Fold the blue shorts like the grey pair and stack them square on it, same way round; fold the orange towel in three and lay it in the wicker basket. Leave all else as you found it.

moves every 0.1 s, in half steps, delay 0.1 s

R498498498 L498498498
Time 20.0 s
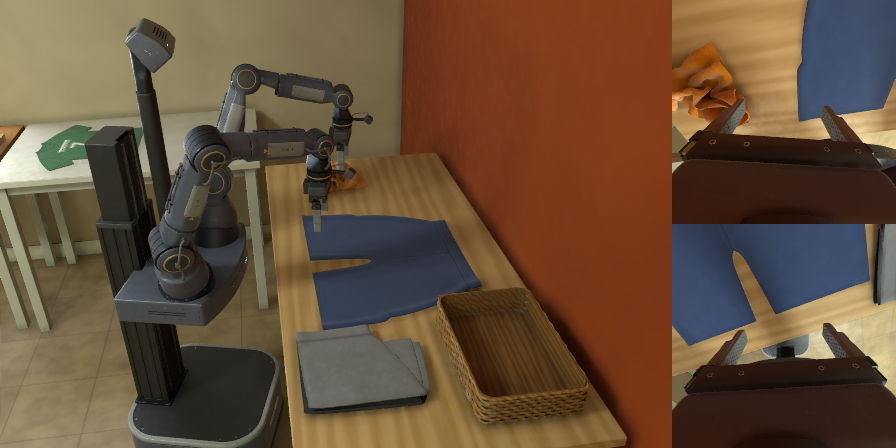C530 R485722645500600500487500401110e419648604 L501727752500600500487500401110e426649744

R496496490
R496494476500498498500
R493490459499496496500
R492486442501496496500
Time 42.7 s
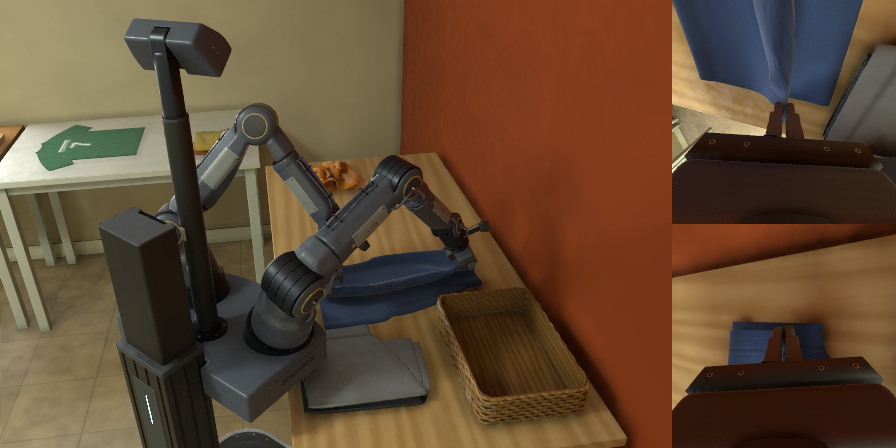C530 R594763644542581540526531409005e531659580 L488755604488597519518521404004e449635611

R502516489515500506500 L500544478510512510500
R501514492517500503500 L501542482510512510500
R499512494515500504500 L499536484510512510500
R499508496513500504500 L498532488508510509500
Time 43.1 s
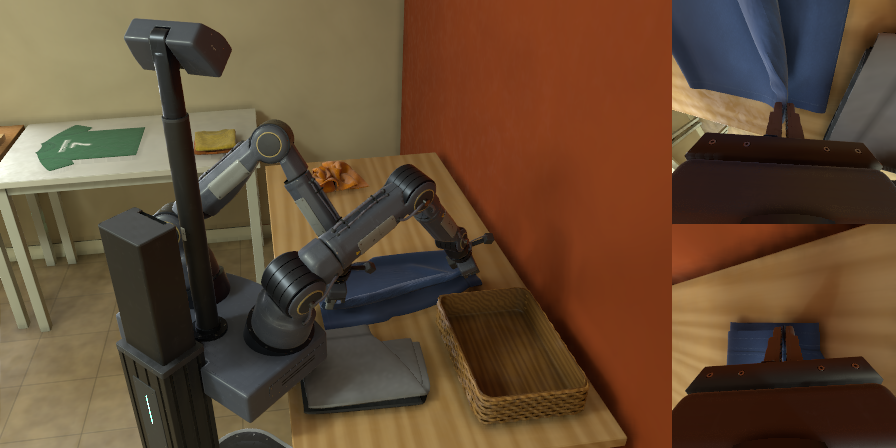C530 R595767642540578549524542413005e538662573 L489765600481594527508529405004e459643603

R498506498509500503500 L499524492505506505500
R498504500506500501500 L499516496505504503500
L497508496502504502500
R498498500502500500500 L498502498
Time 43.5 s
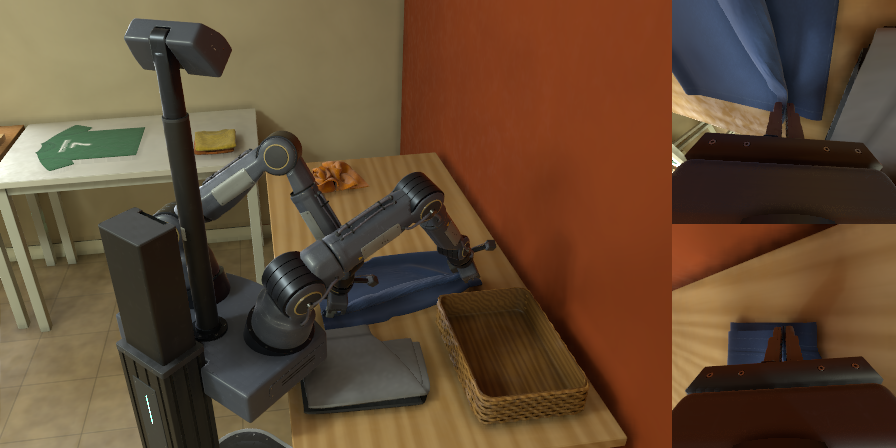C530 R595768642538576553523548415005e542665569 L489769598479592532503533406004e463649598

hold
hold
hold
R500498498496502499510 L497498496498500500510
R499498496492502499517 L499498494496500499517
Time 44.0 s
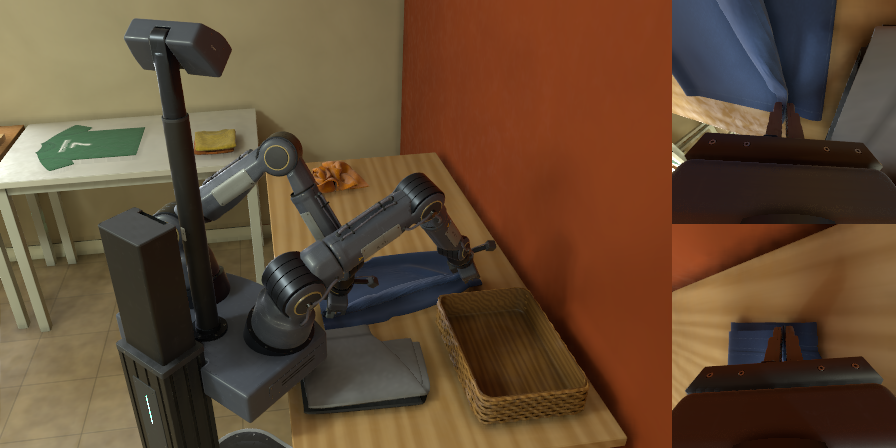C530 R595768642538575553523548415005e542665568 L489769598479593532502533406004e463649598

R499496494486504498500 L499498492492498499500
R500498488479506497526 L498498488487498498523
R498496488477506498500 L500496488486498498500
R498496486477506498500 L500496488487500498500
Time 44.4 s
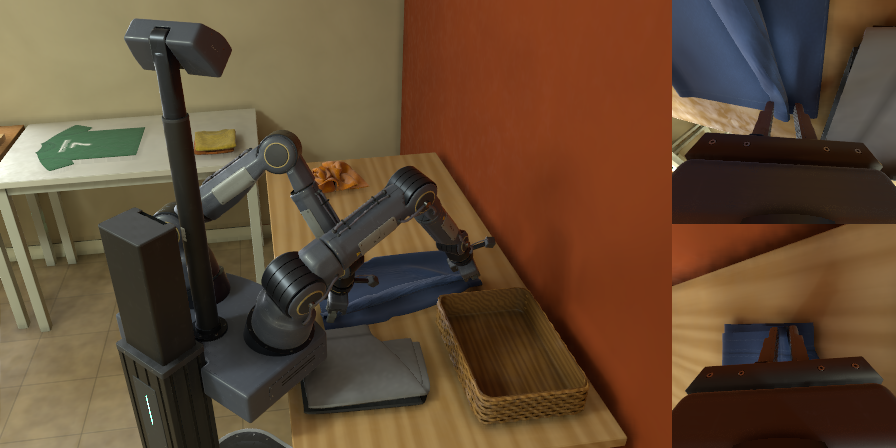C530 R595768640540580545522539411023e537662575 L489769596479594526503527404030e463648601

R500494488483504497500 L500498490489500498500
R499496494489502498500 L497498494
R497498496494502499500 L497498496
L498500498498500500500
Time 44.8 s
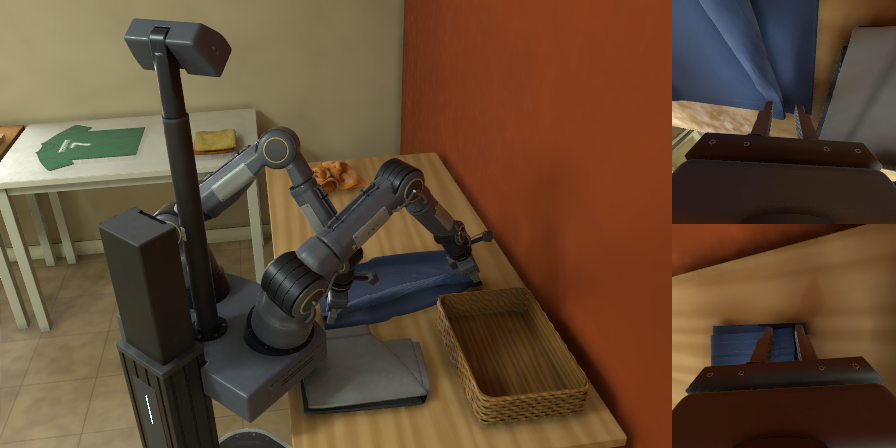C530 R596768638542584533519528406031e532661581 L490769595480596519504520402030e462648605

L498500498
hold
R498496500
hold
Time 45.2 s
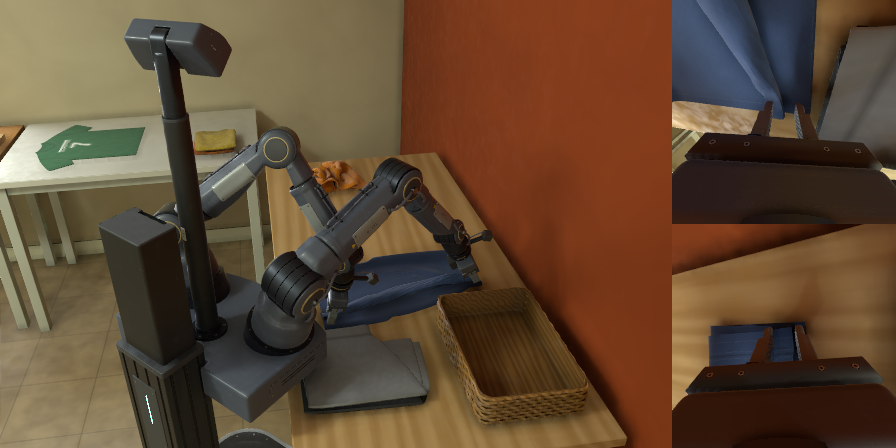C530 R595768638543585532519526405031e531661582 L490769594480596518504519402030e462648605

hold
hold
R496496501
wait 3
R496490501496500501540 L500492500497500496540
R492482499492502501540 L504484501495500495540
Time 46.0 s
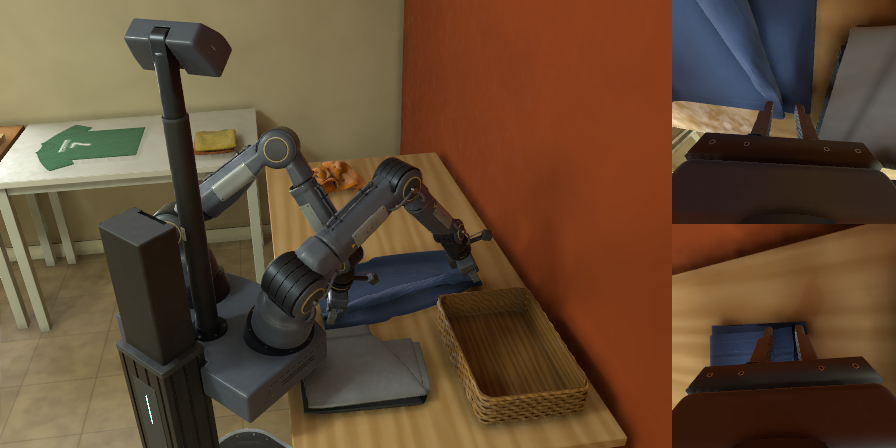C530 R595767638543585532519527405031e531661582 L490769594480596518504519402030e462648605

R486470500488502502540 L509476505491500493540
R482468499485502505540 L511472506486502492540
R478472500481504505540 L515472507484502491531
R473484496478506504528 L515480507482502489500
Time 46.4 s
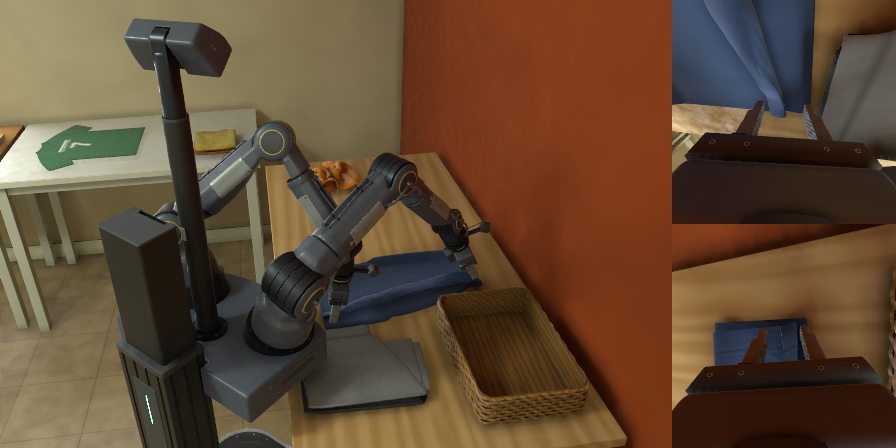C530 R593763638541588525517519403052e528658583 L492765595485598512504513401063e459645610

R469492497478508504500 L516490513482502489500
R465496496478508504500 L518496519480502491500
R461500497480508503500 L520498523480502491500
R459500495480508501500 L519496527480502491500
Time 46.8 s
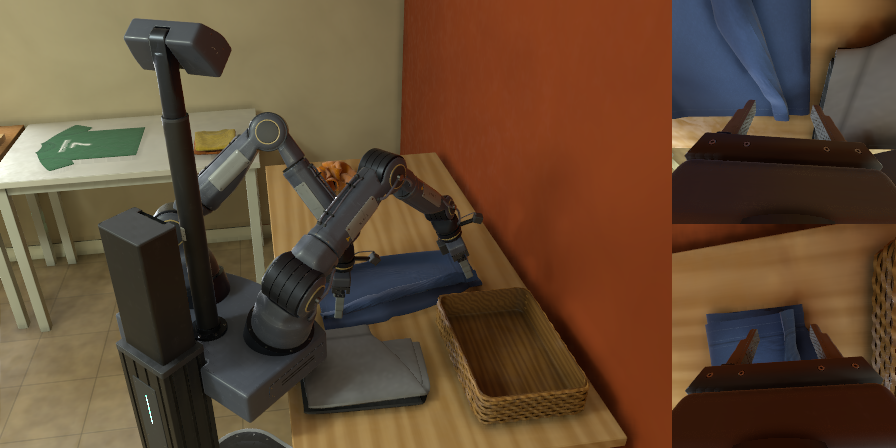C530 R587761638539592509512505401080e522657588 L496762598492600499503499400080e455644621

R456498493478508502500 L519496529480502491500
R458498491478508502500 L519498529480500491500
R460498491478510504500 L519500527480500491500
R462500490480510503500 L518498521482502491500
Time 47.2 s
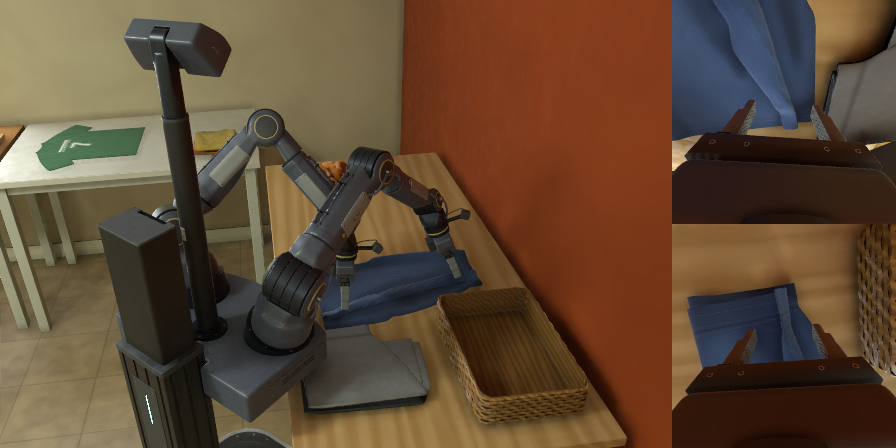C530 R579761637538592493506490401080e515658594 L500762604498599485501485401080e451648634

R466498490480508503500 L518496513482502491500
R470500491480508503500 L515500507482502491500
R480510491486506502500 L513512502487502494500
R487524494 L510524498
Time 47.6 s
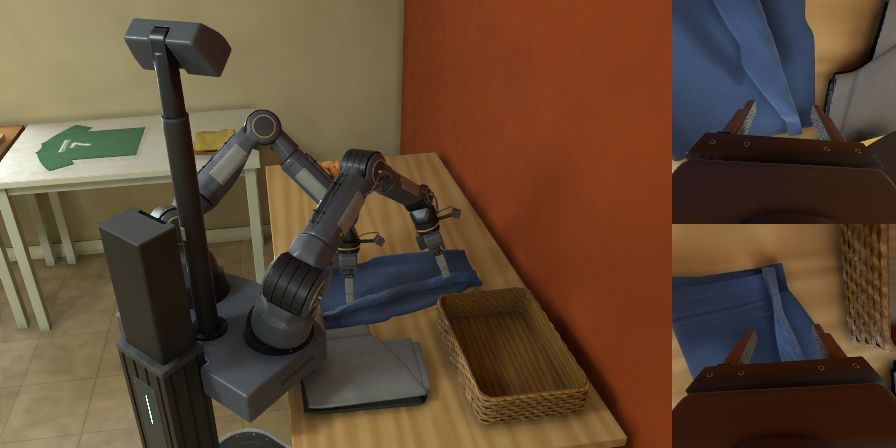C530 R572761635534591477500475403080e512661599 L504762607503596472499472404080e447653644

R493530493498500500500 L505528495
R495528495 L501526496
R495516497 L500516498
hold
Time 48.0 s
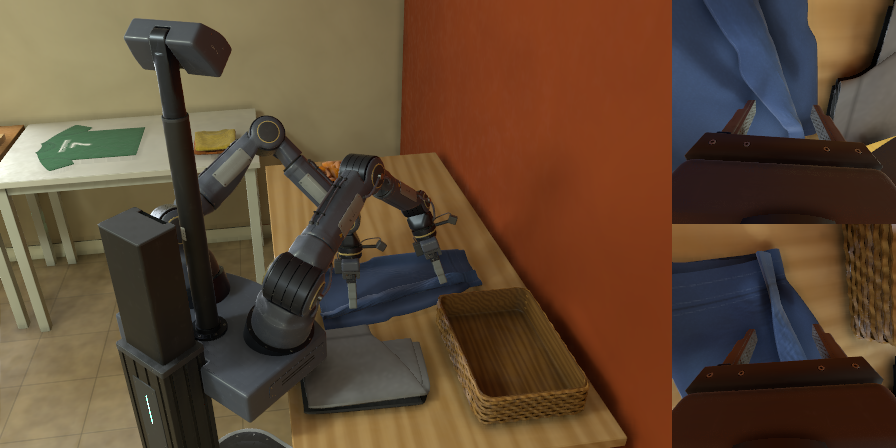C530 R570767634534590474499472404080e511665601 L506767607504595469498469405080e450658646

R498498498
hold
R500498498500500500462
R501498494 L499498494
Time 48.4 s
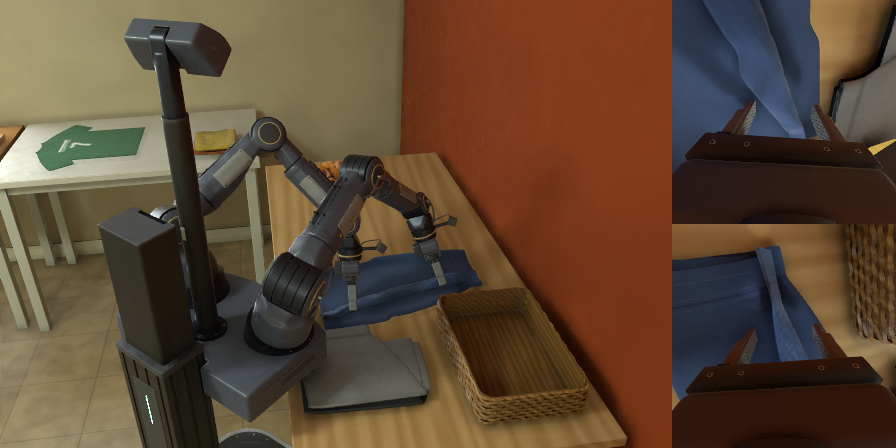C530 R570767634534590474499472404080e511665601 L506768607504595469498470405080e450658646

R502498487 L500498486
R505498481 L500498476
R506498475 L501498469
R507498470 L502498465
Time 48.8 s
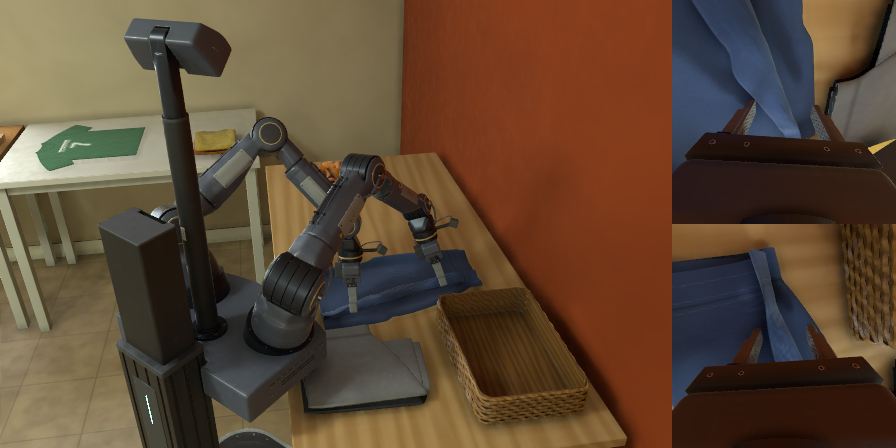C530 R571767631534590474500472404056e512664600 L506768604504595470498470405080e451658644

R509498468 L501500461
R510498466 L501500459
R508498466 L499498460
R508498466 L499496460
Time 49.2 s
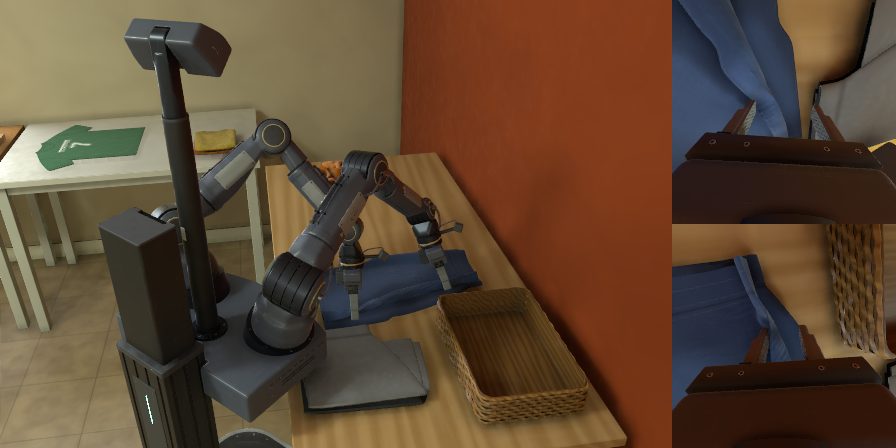C530 R574767624534590474500473404042e513661598 L507768596504595470498470405080e454657640

R508496466 L499496460
R508496466 L499496460
R508496466 L497496460e511502484
R508496466 L497496460
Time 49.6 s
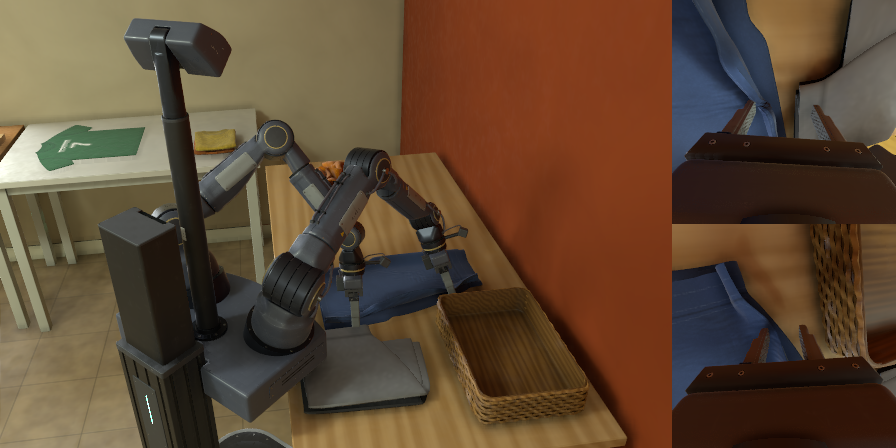C530 R576767617534591474500473404042e515659595 L507767587504595470498470405080e457656634

R507494468 L498494462
R505494471 L500492465
R504494475 L499490472
R503494481 L501492480
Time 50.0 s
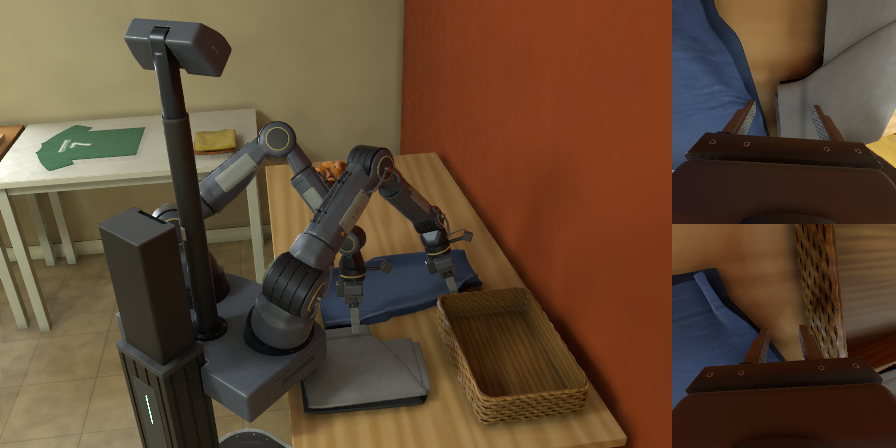C530 R577766611534591474500473404042e516656593 L507766580504595470498470405080e459655630

R502494486 L500494486
L499496492
hold
hold
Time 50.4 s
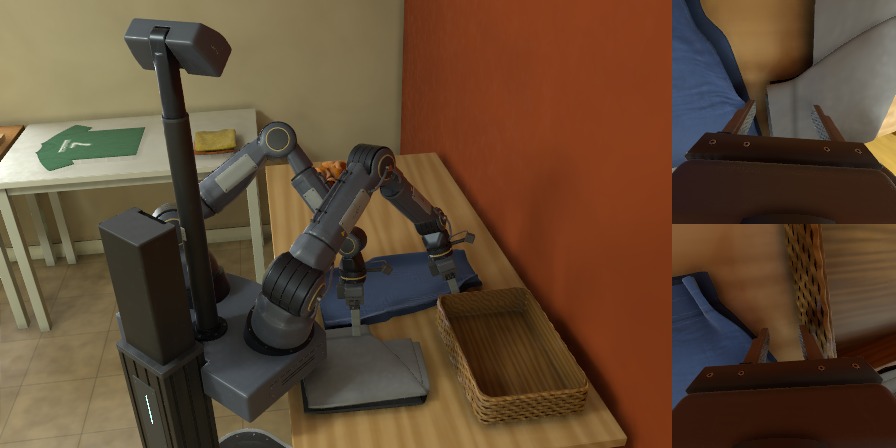C530 R578766608534591474500472404042e516655591 L507765577504595470498470405080e459654628

hold
R494480503504504499500 L495486509502502500481
R490460504506508499500 L491472520504506499500
R487436506510510500500e495456468 L488456535508510497500
R483428505513514502500 L485448545510514496500
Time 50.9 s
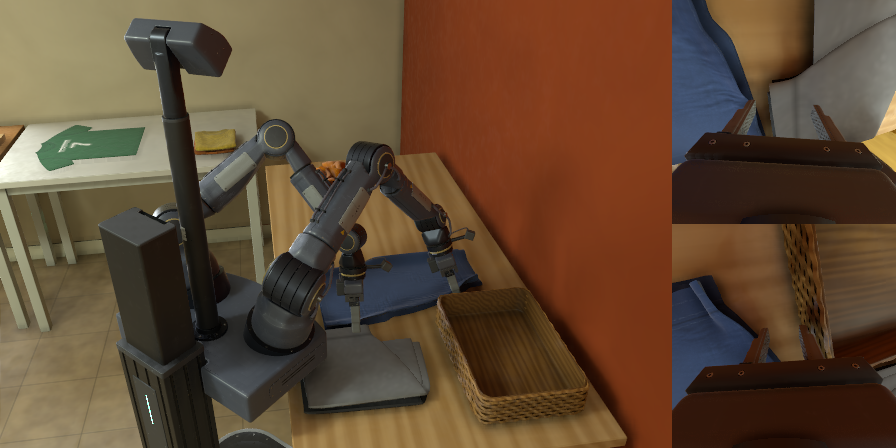C530 R577762609533591475497475403042e515652590 L507763579504596471496471404080e458652629

R481434505515520504500 L487446557510520496500
R480452503515524504500 L489454567510524496500
R482462499515526504500 L491462581510526496500
R483470495513528504500 L494466586510528498500
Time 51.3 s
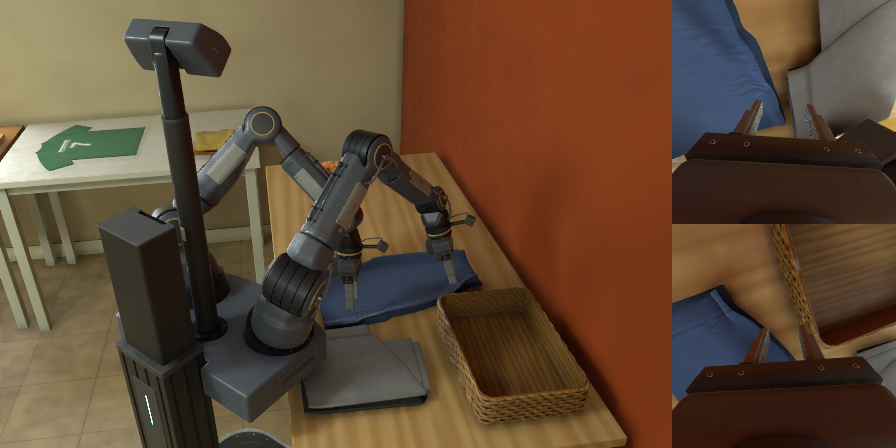C530 R574749610528594480484485402042e514642582 L505752591503597477482478404061e449646634

R483474493513530504500 L497468592510530498500
R482476489515532504518 L498470598510530496500
R484480487515530504500 L498474596510530496500
R484482487513530502500 L500476595510530496500
